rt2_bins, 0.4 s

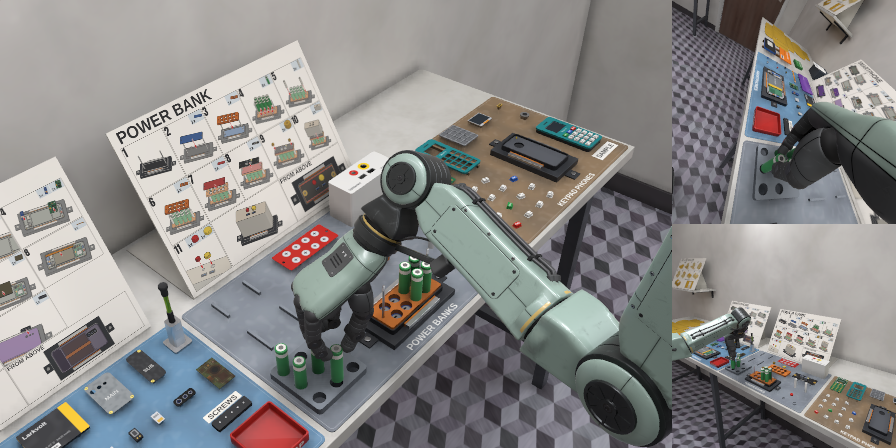R 474 113 912, 0 0 -100, 27 96 0, 4, tips 20 39 148, 22 71 150, 8 53 81, -13 49 72. Base. Camera -53 497 1665, 62 -46 -64, -62 -79 -3

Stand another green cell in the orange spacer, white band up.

0 136 107 169 127 127 94 255 128 128 128 128 128 128 128 129 125 128 129 126 128 128 128
